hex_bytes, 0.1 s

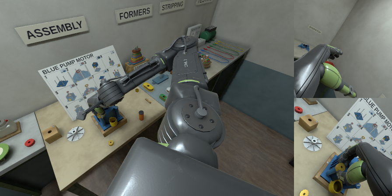R -213 464 355, -6 100 5, -78 -7 62, 15, tips 14 32 124, 24 63 125, 5 62 125, -10 43 56, -22 42 51. L -516 16 -209, -75 16 64, 66 29 70, 96, tips 15 12 123, 21 -106 124, 4 -106 125, -13 -107 122, -28 -104 102. Base. Head -65 45. Camera 1428, 0 71 70, 100 0 0

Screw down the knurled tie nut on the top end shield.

8038038018017D0A99FF080D81B7E68027F67F4800800800800800800800800800800800800800800800000800800800800800800800800800800800800800800800800800800800800
